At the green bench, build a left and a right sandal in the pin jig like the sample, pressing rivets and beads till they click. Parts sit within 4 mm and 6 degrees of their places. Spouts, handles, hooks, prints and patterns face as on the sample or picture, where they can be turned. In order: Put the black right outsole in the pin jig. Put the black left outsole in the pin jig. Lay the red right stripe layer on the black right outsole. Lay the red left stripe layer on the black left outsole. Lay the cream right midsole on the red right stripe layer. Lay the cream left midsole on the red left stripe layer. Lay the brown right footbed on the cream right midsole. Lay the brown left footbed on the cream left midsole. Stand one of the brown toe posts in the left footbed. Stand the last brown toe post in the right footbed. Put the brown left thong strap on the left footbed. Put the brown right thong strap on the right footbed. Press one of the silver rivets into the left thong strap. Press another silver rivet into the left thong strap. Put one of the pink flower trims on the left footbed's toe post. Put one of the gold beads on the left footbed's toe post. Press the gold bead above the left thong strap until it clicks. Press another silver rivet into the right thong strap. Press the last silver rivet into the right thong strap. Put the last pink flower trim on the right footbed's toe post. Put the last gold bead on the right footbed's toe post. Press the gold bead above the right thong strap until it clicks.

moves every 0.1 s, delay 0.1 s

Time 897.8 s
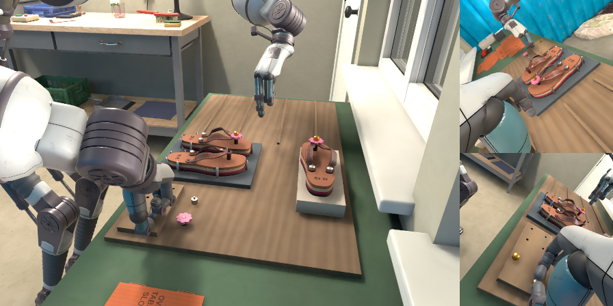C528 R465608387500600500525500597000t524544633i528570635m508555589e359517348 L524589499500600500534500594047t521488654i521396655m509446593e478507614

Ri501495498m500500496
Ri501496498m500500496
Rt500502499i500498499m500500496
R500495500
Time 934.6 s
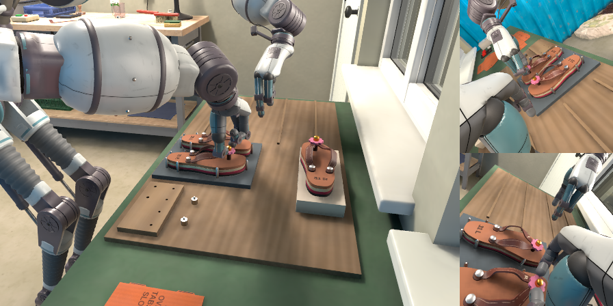C528 R501597442500600501548499588011t524534633i526577636m509554590e397521360 L524589499500600500534500594047t521488654i521396655m509446593e478507614

Rt500503499m500500496
Rm500500496
Rm500500496
R500500500500502500500m500500497
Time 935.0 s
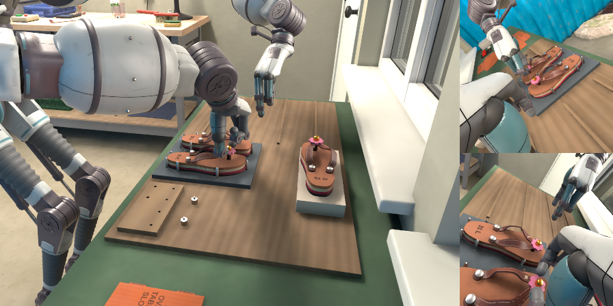C528 R501597442500600501548499588010t524535633i526578636m509554586e397521360 L524589499500600500534500594047t521488654i521396655m509446593e478507614

R500500500500505500500
R500500500500507499500
R500500500500507499500
R500500500500506500500
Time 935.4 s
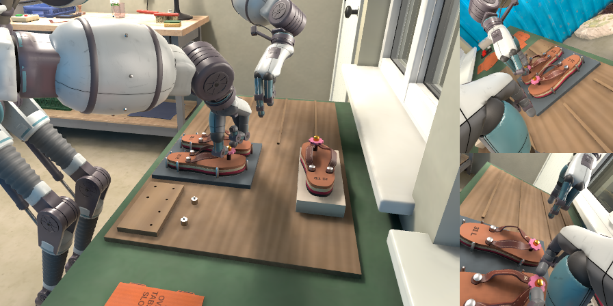C528 R501597442501600501555499584010t524535633i526578636m509554584e396521359 L524589499500600500534500594047t521488654i521396655m509446593e478507614

R500500500500505500500t500502499m500501499
R500501500500503500500t500501500i500499500m500501500
Rt500499500i500501500m500499500
Rm500499501
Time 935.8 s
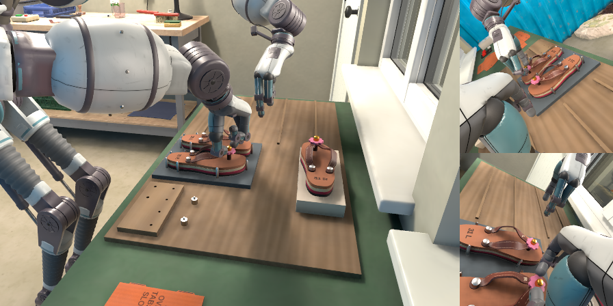C528 R501597442500600501560499580010t524535634i526578636m509554584e395520359 L524589499500600500534500594047t521488654i521396655m509446593e478507614

Rt500498500i500502500
R500500500t500497500i499505500m500500503
Rt500495500i499507499m500500506
Rt500497500m500501506
Rt500499500m500501505
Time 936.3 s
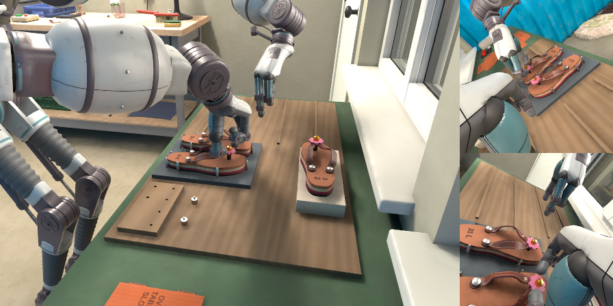C528 R501597442500600501559499580016t524531633i526583636m509553587e395520359 L524589499500600500534500594047t521488654i521396655m509446593e478507614

Rt500501500i500501500
Rm500500502
hold
hold
R500492500t500497500i499503500
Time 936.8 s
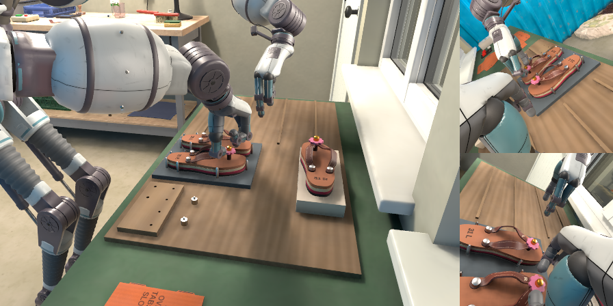C528 R501597442500600501559499580018t524531633i525586635m509554592e395520359 L524589499500600500534500594047t521488654i521396655m509446593e478507614

R500483499
R499472498
R497467495i500501500e493485495
R493465485e486482492
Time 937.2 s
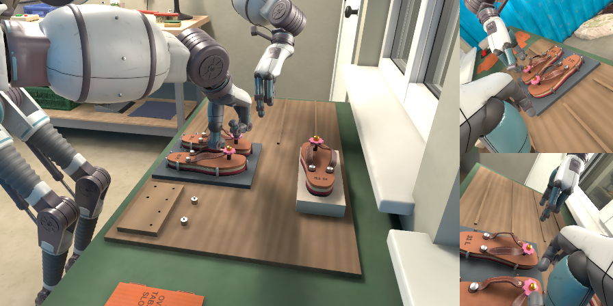C528 R500587441501600501559499580023t524528633i525589635m509554593e393516357 L524589499500600500534500594047t521488654i521396655m509446593e478507614

R488469475
R483474463
R479478456
R479481456
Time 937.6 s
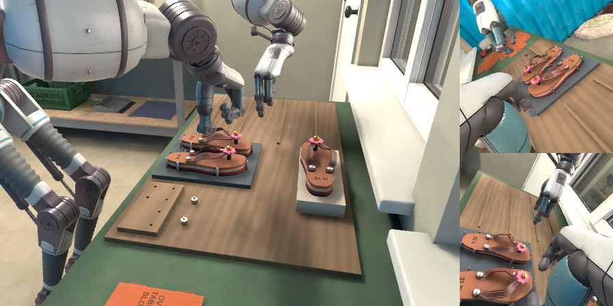C528 R494575427501600501559499580023t524528633i525589635m509554593e381511352 L524590499500600500534500594047t521488654i521396655m509446593e478507614

R482483462
R487487472
R492492482
R497497492
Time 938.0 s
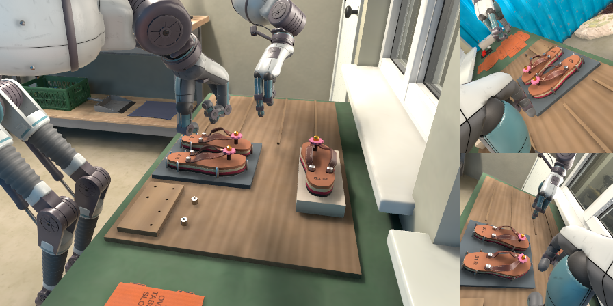C528 R488570415501600501560499580023t524528633i525589635m509554593e372509349 L524589499500600500534500594047t521488654i521396655m509446593e478507614

R499499497
hold
hold
hold
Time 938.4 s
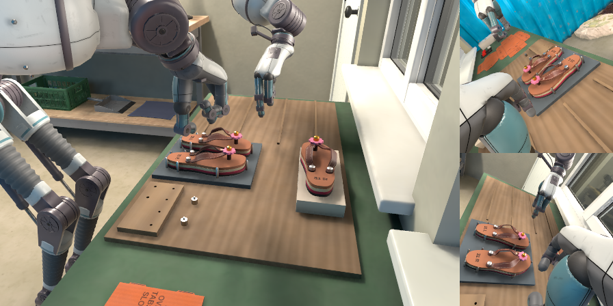C528 R488570413501600501559499580023t524528633i525589635m509554593e371509349 L524589499500600500534500594047t521488654i521396655m509446593e478507614

hold
hold
hold
hold
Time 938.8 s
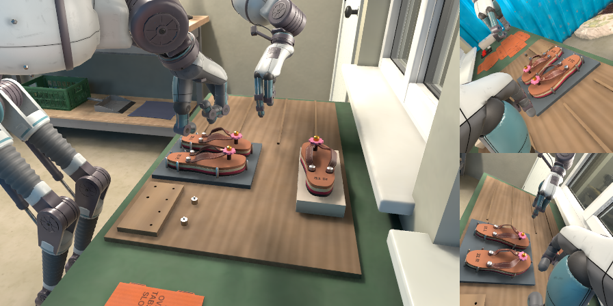C528 R488570413500600501559499580023t524528633i525589635m509554593e371509349 L524589499500600500534500594047t521488654i521396655m509446593e478507614

hold
hold
hold
hold
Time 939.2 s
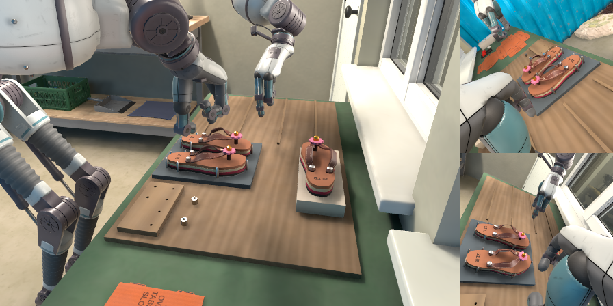C528 R488570413500600501559499580023t524528633i525589635m509554593e371509349 L524589499500600500534500594047t521488654i521396655m509446593e478507614

done
